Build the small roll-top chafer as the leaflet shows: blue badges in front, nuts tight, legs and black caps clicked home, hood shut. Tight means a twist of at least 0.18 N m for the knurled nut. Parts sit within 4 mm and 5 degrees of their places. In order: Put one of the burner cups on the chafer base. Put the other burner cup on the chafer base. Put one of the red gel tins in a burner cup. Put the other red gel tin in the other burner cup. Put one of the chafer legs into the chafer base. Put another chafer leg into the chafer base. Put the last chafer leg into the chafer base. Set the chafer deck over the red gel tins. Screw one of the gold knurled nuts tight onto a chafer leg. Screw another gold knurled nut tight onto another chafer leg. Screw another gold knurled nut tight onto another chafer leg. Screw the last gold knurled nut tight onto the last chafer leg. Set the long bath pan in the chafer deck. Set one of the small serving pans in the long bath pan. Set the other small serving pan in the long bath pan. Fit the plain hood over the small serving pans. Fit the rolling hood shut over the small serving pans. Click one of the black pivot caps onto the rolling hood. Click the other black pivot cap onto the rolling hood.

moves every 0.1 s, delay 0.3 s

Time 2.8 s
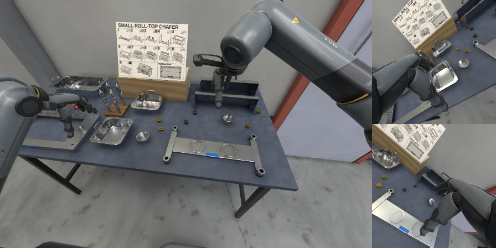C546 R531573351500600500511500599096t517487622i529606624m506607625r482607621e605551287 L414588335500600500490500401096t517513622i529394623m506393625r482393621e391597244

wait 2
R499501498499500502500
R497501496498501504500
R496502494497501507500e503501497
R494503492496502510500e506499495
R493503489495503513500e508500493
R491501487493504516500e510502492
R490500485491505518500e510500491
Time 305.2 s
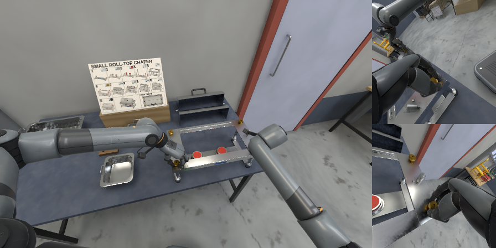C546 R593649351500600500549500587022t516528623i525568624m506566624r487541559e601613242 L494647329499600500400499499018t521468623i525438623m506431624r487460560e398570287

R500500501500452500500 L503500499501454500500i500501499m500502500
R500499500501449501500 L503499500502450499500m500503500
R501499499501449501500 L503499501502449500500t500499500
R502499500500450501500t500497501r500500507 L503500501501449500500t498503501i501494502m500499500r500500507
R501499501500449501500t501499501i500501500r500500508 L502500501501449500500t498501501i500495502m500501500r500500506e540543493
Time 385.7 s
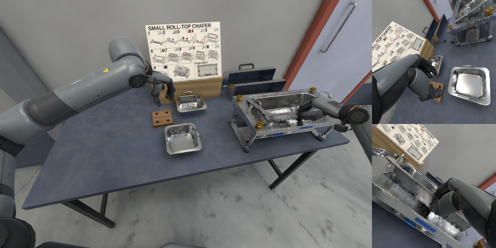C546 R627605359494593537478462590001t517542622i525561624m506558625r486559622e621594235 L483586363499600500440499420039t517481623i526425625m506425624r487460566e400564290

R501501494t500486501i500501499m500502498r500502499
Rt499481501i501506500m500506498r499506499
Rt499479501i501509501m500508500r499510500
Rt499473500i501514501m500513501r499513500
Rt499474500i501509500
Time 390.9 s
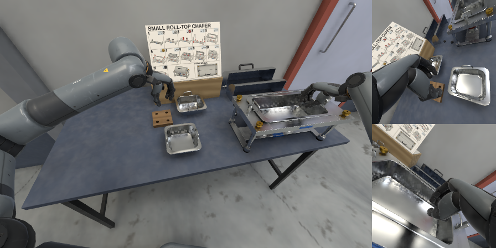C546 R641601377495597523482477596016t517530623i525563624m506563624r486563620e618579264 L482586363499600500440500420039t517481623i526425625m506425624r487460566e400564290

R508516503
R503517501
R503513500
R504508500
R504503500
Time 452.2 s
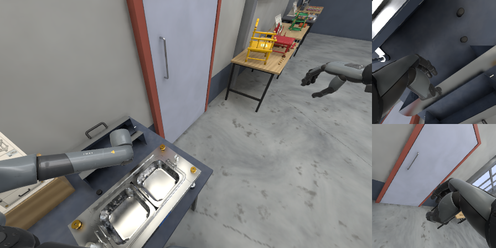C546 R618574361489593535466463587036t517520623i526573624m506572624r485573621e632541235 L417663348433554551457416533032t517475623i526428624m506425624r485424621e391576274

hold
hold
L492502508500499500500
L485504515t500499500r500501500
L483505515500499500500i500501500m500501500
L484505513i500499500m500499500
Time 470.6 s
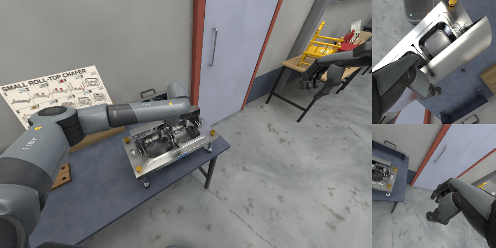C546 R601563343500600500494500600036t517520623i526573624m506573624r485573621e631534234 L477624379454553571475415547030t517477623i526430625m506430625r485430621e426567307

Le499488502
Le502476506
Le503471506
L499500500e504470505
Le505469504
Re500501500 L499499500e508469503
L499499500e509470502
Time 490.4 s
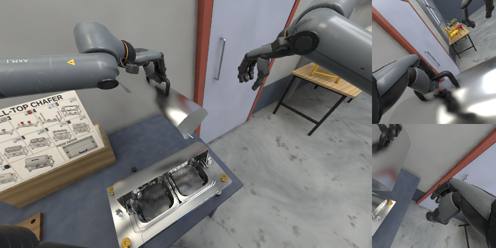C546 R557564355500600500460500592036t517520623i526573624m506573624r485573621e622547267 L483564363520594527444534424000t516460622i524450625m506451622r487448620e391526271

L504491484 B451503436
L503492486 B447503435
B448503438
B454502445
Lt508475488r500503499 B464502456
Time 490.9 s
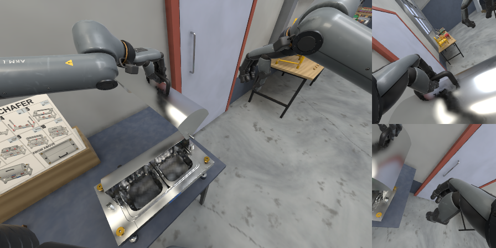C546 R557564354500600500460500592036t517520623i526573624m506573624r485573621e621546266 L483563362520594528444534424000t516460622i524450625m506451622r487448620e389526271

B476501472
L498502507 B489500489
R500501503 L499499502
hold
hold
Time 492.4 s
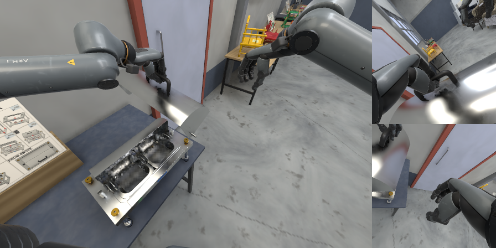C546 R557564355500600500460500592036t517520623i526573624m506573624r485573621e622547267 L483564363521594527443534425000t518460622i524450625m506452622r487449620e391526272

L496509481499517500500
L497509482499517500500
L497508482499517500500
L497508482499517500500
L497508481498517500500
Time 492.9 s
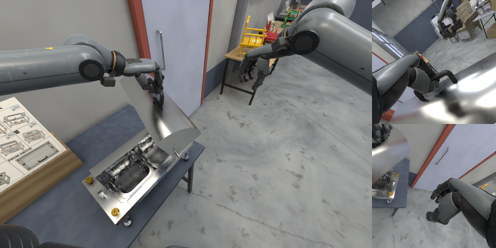C546 R557564355500600500460500592036t517520623i526573624m506573624r485573621e622547268 L481570352529594517421534449000t517460622i524450625m506452622r487449620e388526266

L496509481498517500500
L497509481499517500500
L497509481499518500500
L497508481498518501500
L497509481498517501500
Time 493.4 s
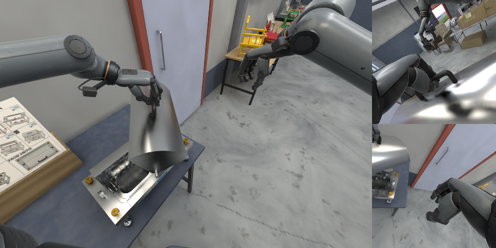C546 R557564355500600500460500592036t517520623i526573624m506573624r485573621e622547268 L479576341534594506409534477000t517460622i524450625m506452622r487449620e387528266

L497509481498517500500
L497508481498518500500
L498508481499518500500e504501510
L498509482499517500500e504501509
L498510482499517500500e504503510
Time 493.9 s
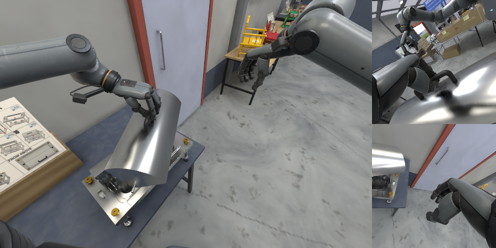C546 R557564355500600500460500592036t517520623i526573624m506573624r485573621e622547268 L477581331534594492406534508000t517460622i524450625m506452622r487449620e388531270

L497513481499517500500
L497520481499517501500t505475489
L498527483499515501500
L499529489499510500500
L499526495499505500500
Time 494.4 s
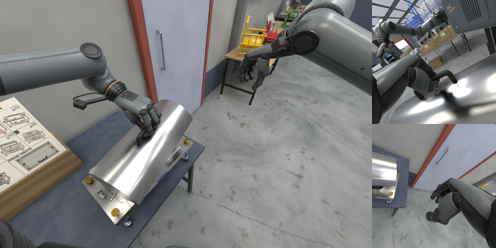C546 R557564355500600500460500592036t517520623i526573624m506573624r485573621e622547268 L476589320530594481414535537000t517460622i524450625m506452622r487449620e390533275

L499516498
L500506499
hold
hold
hold
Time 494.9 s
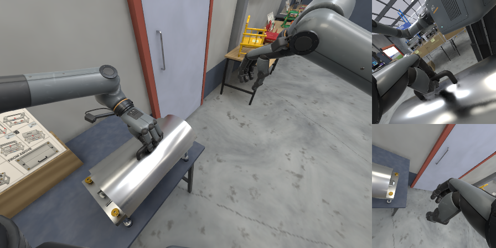C546 R557564355500600500460500592036t517520623i526573624m506573624r485573621e622547267 L476601317528593477418536545000t517460622i524450625m506452622r487449620e391537279

hold
L492499505501501500500
L484499510501502500500
L482499512500502500500e502500503
L483500512500503500500e503499504
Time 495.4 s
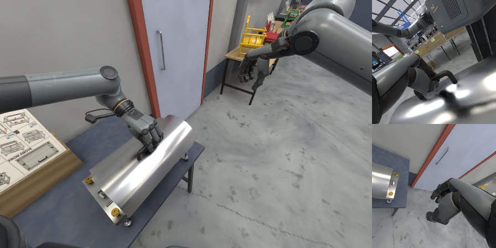C546 R557564355500600500460500592036t517520623i526573624m506573624r485573621e622547267 L474601318528593477418535545000t517460622i524450625m506452622r487449620e391537279

L484502511
L486503510501501500500
L488504509
L489506508500501500500
L490506507
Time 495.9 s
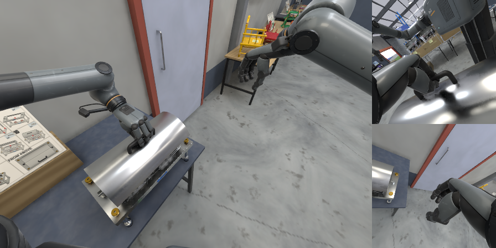C546 R557564355500600500460500592036t517520623i526573624m506573624r485573621e622547267 L465602325527593477420536548000t517460622i524450625m506452622r487449620e392538280

L491505506
L495503504
L498500501
hold
L500498499
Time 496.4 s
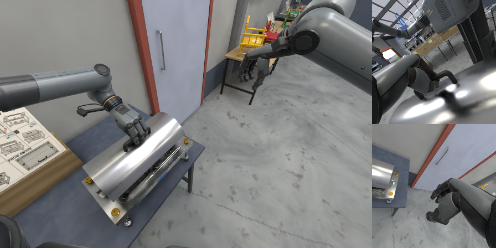C546 R557564355500600500460500592036t517520623i526573624m506573624r485573621e622547267 L460606328528593476421536549000t517460622i524450625m506452622r487449620e393540282

hold
hold
L501502499
L501506498501500500500
L501507498
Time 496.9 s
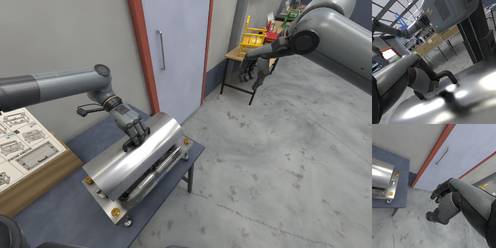C546 R557564355500600500460500592036t517520623i526573624m506573624r485573621e622547268 L460606329527593476421536549000t517460622i524450625m506452622r487449620e393540282

L501507499
L500507500
L500507500
L500506500
L500505499
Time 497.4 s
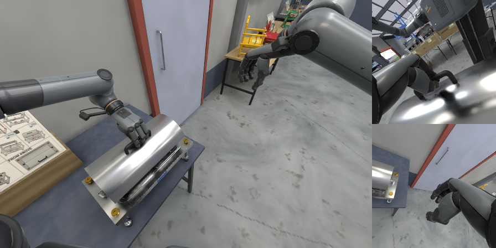C546 R557564355500600500460500592036t517520623i526573624m506573624r485573621e622547268 L460611328528593477421536549000t517460622i524450625m506452622r487449620e393542283

L499502499
L500500500
hold
hold
hold
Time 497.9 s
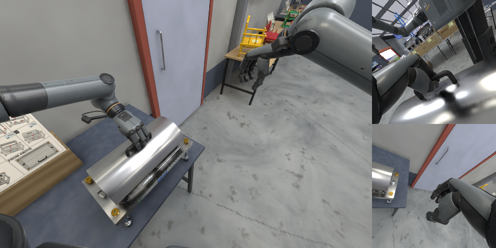C546 R557564355500600500460500592036t517520623i526573624m506573624r485573621e622547268 L460613328528593477421536549000t517460622i524450625m506452622r487449620e393543283

L505501495502500502500
L511503490505500505500e499493498
L513505489505500506500e499492497
L513506489505500506500e499493497
L512506490505500506500
L512506491505500506500
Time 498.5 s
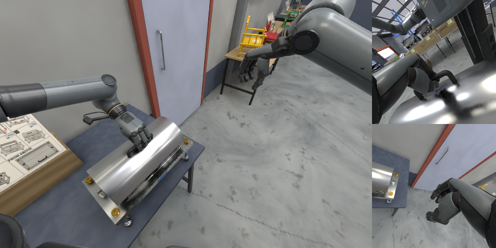C546 R557564355500600500460500592036t517520623i526573624m506573624r485573621e622547268 L463615326523596481419529551000t517460622i524450625m506452622r487449620e393541283

L512507491505500505500
L512508490505500505500
L512508490505500505500
L511509491504500505500t504482493i499515494
L506506495t501494498i500505498m500501500r500501500
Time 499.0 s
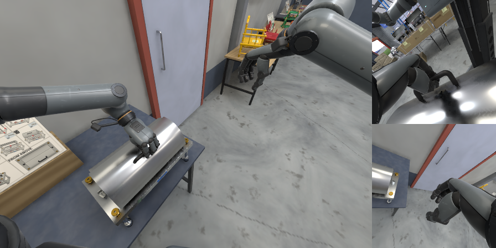C546 R557564355500600500460500592036t517520623i526573624m506573624r485573621e622547268 L469619321512599489416516552000t517459622i524449625m506452622r487449620e393540282

Lt500501500i500501500m500499500r500499500
Lt500501500i500497501m500498500r500498500
L500500500i500497500m500497500r500497500
Lt500501499i500499499m500497500r500497500
Lt500505500i501494499m500493501r499492501
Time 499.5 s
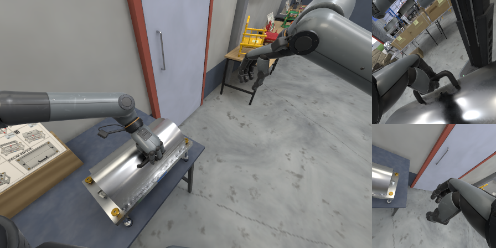C546 R557564355500600500460500592036t517520623i526573624m506573624r485573621e622547268 L473623318505600495415507553000t517462623i524448626m506452622r487449620e393540283

Lt500514500i501486497m500487501r499488501
Lt500518501i502480498m500486502r499485501
Lt500511501i501486500m500486502r499488501
Lt500504501
Lt500504501m500495501
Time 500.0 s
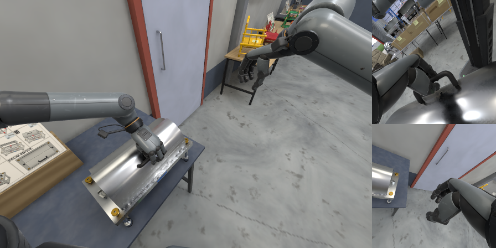C546 R557564355500600500460500592036t517520623i526573624m506573624r485573621e622547268 L473623318506600494415508553016t517471623i525438624m506440623r486438620e393540283

Li500501500
Lr500499500
Lt500505501
hold
Lt500506501
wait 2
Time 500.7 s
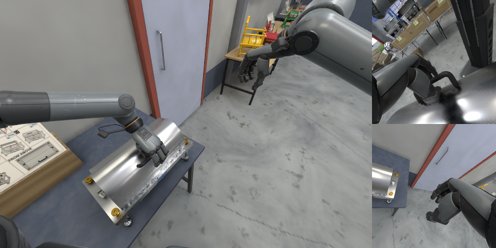C546 R557564355500600500460500592036t517520623i526573624m506573624r485573621e621547268 L473622318505600494415508553031t517476624i526429625m506429625r485428621e393539283

L501487499t499506500
L502471498t499507500
R499499500 L504461497t500501500
R500499499 L506456496t500497500e498484491
L504452498e499483491
L502451499e498485490
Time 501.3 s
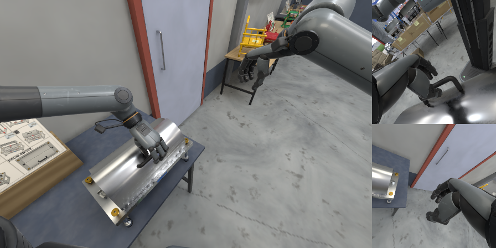C546 R557564355500600500460500592036t517520623i526573624m506573624r485573621e622547268 L474612317505600495415507553037t516482624i526429625m506429625r485428621e392536280

L501456500e499488492
L500465501t500499500
L500480501
R500500500
L500500500
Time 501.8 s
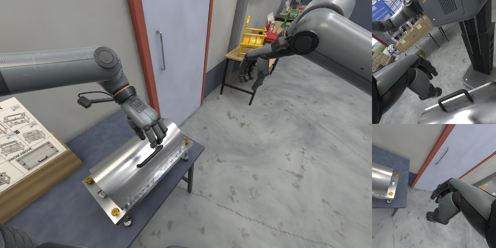C546 R557564355500600500460500592036t517520623i526573624m506573624r485573621e622547268 L475587317505600495416507553034t517479624i526429625m506429625r485428621e391528276

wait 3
L499500500
L499501501
hold
L500500500
hold
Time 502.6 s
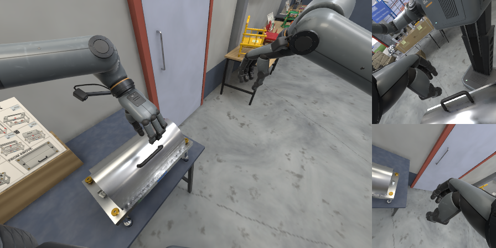C546 R557564355500600500460500592036t517520623i526573624m506573624r485573621e622547268 L475586317505600494416507553033t517478624i526429625m506429625r485428621e392528275

hold
Lt500501500i500498500
Lt500508501i501490502m500509495r500505498
Lt500520501i502479502m500522479r502522485
Lt501527499i503472499m500526460r502532464
Lt500526497m500517462r501523456
Li501488497r500508464
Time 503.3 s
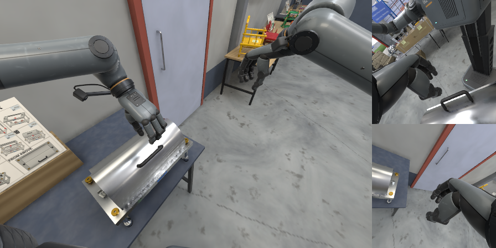C546 R557564355500600500460500592036t517520623i526573624m506573624r485573621e622547268 L475586317505600494416507553036t517480624i526425625m506431623r485429621e392528275

Lt500508498m500502492
Lm500500495r500500493
Li500499500m500499496
Lr500500499 B500500506
Lm500499499 B500500520
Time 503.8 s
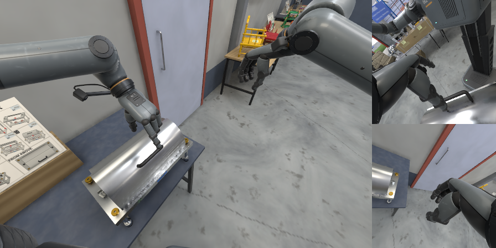C546 R557564355500600500460500592036t517520623i526573624m506573624r485573621e622547268 L475586317505600495416507553069t517512622i529395624m506458579r487460568e392528275

R499500500 B500500537
L497500500 B500500546
B500500542
R497499500 B500500527
B503500510
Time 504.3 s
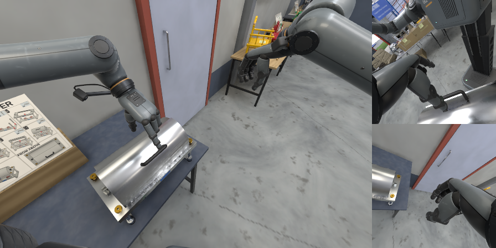C546 R557564355500600500460500592036t517520623i526573624m506573624r485573621e620547270 L475586317505600494416507553071t517513622i529395624m506456575r487460567e389528273

R506500499 L505499499 B512500507
B526500516
R502503505 B539501530
B548502540
B553502544
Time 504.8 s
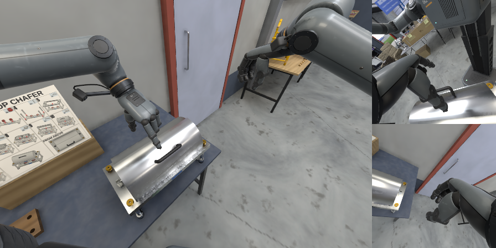C545 R557563356500600501460500592036t517520623i526573624m506573624r485573621e622547269 L475586317505600495416507553071t517513622i529395624m506456575r487460567e392528277

R495501504 L495502503 B552502542
B547502538
B538502530
B527501519
R501498495 L501498496 B513501507
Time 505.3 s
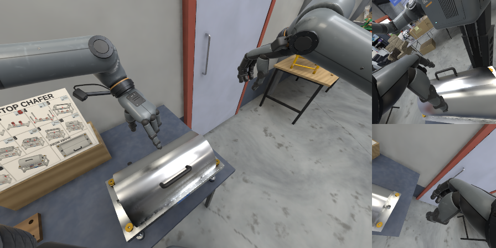C546 R557564355500600499460501592036t517520623i526573624m506573624r485573621e621547270 L475587316505600494416508553071t517513622i529395624m506456575r487460567e391528274

hold
hold
hold
hold
hold
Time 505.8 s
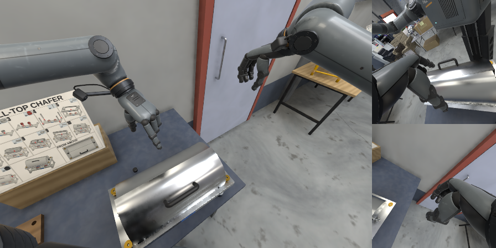C546 R557564355500600500460500592036t517520623i526573624m506573624r485573621e622547267 L475586316505600494416508553071t517513622i529395624m506456575r487460567e392528274

L500501503
hold
hold
hold
hold
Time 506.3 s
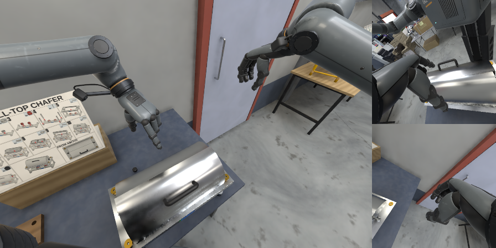C546 R557564355500600500460500592036t517520623i526573624m506573624r485573621e622547267 L475586317505600494416507553071t517513622i529395624m506456575r487460567e392528275

hold
hold
hold
hold
hold
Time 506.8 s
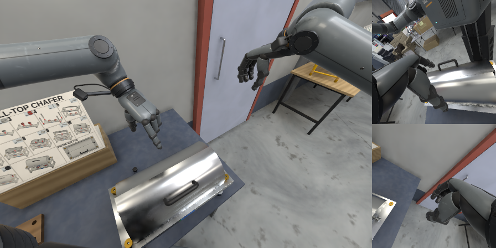C546 R557564355500600500460500592036t517520623i526573624m506573624r485573621e622547268 L475586317505600495416507553071t517513622i529395624m506456575r487460567e392528275

hold
hold
hold
hold
hold
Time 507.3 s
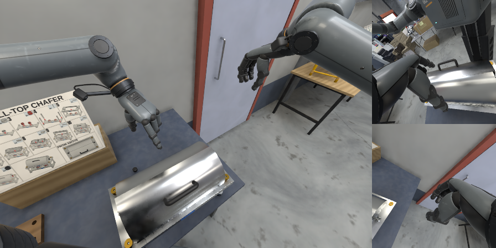C546 R557564355500600500460500592036t517520623i526573624m506573624r485573621e622547268 L475586317505600495416507553071t517513622i529395624m506456575r487460567e392528275

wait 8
L494512504499495500500t500498501i500502501
L487524508498489501500t500496502
L483529510497487501500t500493502
L481531511497486501500t500486503i500508502m500500498r500500498
L481532511498486501500t500497501i500505501m500501500r500500499
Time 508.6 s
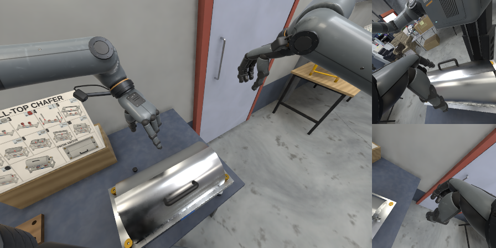C546 R557564355500600500460500592036t517520623i526573624m506573624r485573621e621547268 L473590318505600494413508548070t517512622i529396624m506456575r487460567e390529274

L482532511498486502500t500493501i499508502m500500499r500500499
L483532511498486502500t500502499i500499499m500500501r500500501
L483532510497485501500t500499499i500502499
L482532511498485501500t500500499
L482532511498486501500t500498499i500503499e500504502
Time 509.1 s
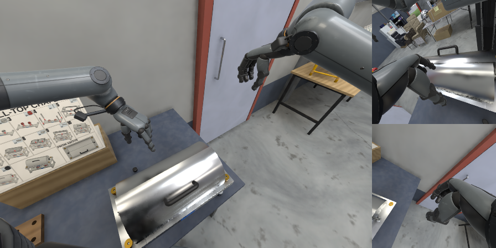C546 R557564355500600500460500592036t517520623i526573624m506573624r485573621e622547268 L464607324505599489403507523054t517501625i528404626m506456574r487460566e388534272

L482532511498486501500t500497500i500504500
L483531511498486502500t500493501i500508501m500500499r500500499
L482532510497485502500t500498500i500503500m500499500r500500501
L482531511498486501500t500497500i500504500m500500499r500499500
L482532510498486501500t500488500i499512500m500500498r500500498
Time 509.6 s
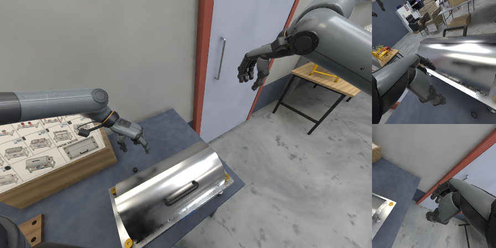C546 R557564355500600500460500592036t517520623i526573624m506573624r485573621e622547268 L454625331507599485400506494051t517499624i528408625m506456575r487460567e388538273

L482532510498485502500t500498500i500503500m500500501r500501500
L483531511498486502500t500498500i500502500r500500501
L482531511498486502500t500501499i500503499m500500501r500500501
L482532511498486501500t500489499i499514498m500500498r500499498e505512510
L482532511498485501500t500499500i500503500m500501500r500500501
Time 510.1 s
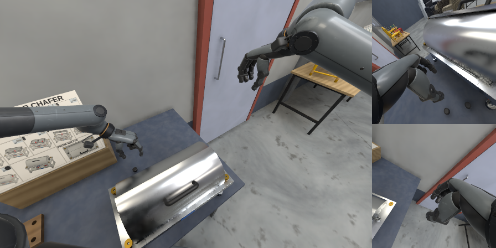C546 R557564355500600500460500592036t517520623i526573624m506573624r485573621e622547268 L444643337509598482406502466038t517491624i527418625m506456574r487460566e389545276

L482531512498485502500t500497500i500499501m500500501r500500501
L482532510498486502500t500498500i500502500m500500501r500500501
L483533510498486501500t499500500i500502500
L484533510498487501500t499500500e505525504
L490531507499491501500t500493499i499506499m500500499r500500499e504528501
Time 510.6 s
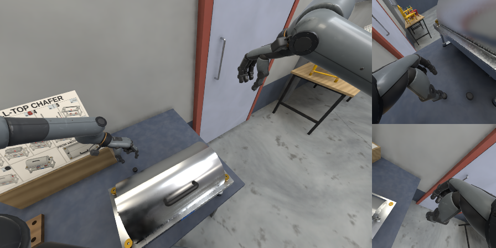C546 R557564355500600500460500592036t517520623i526573624m506573624r485573621e622547268 L435661343512597479419498442031t517487624i526423625m506456575r487460567e391554281

L495528503500496501500t500498500i500499500m500500501r500501500e504524499
L498518500t501496500i500502500m500500499
L500507500t500501500i500497500m500500501
Li500498500
Lr500499500
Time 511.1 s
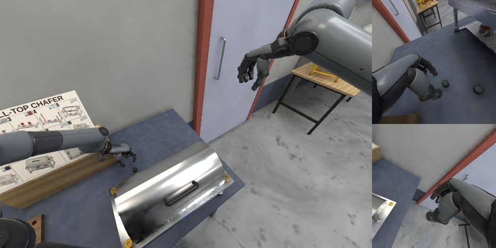C546 R557564355500600500460500592036t517520623i526573624m506573624r485573621e622547268 L429678347515596478430495429024t517482623i526427625m506456575r487460567e394566283

L500500500
hold
L501501499t500499500m500500499
L506506498
L511512497i500501500
L509515496t500496500i500503500r500500499
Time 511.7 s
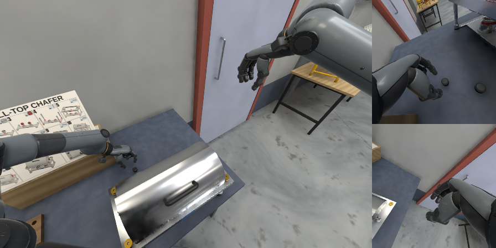C546 R557564355500600500460500592036t517520623i526573624m506573624r485573621e622547268 L429679347514597479430495429026t517483623i526425625m506456575r487459567e394567283

L505516496t500499500i500501500r500501500
L502516496t500497500i500502500
L503515496t500501500i500500501
L501509498
Li500499500r500499500
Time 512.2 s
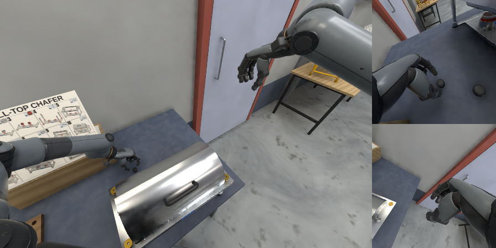C546 R557564355500600500460500592036t517520623i526573624m506573624r485573621e621547268 L432686345515597479430495429022t517480623i526427625m506456575r487460566e396573284

L500500500
L500500499t500498500i500505499
Lt500492500i499511500
Lt500489500i499512500
Lt500489500i500505500
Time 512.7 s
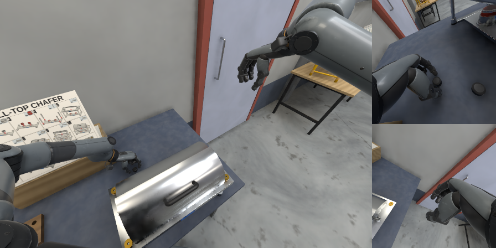C546 R557564355500600500460500592036t517520623i526573624m506573624r485573621e622547268 L433689345515597479430495429023t517481623i526427625m506456575r487460567e397575284

Lt500497500
Lt501499499i500506498r500500499
Lt501497498i499511497m500500497r500500497
Lt501493498i499512496
Lt501490498i499509497m500500497r500500497
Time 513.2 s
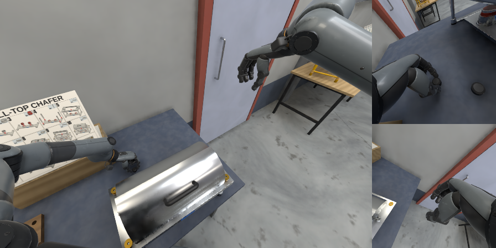C546 R557564355500600500460500592036t517520623i526573624m506573624r485573621e622547268 L433689344515597479430495429010t516472624i525435625m506456575r487459567e397575284

Lt502489498m500500497r500500497
Li499508498m500500497r500500497
Lm500500497r500500497
Li499510497m500500497r500500497
hold
